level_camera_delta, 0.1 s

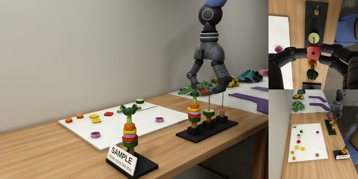R 250 203 837, -1 100 2, 63 2 -78, 26, tips 0 -25 158, 15 24 159, -15 24 159. Camera 349, -1 21 98, 100 4 0

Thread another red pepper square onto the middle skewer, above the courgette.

R510505508500500500485t500512494i500489495m500489495
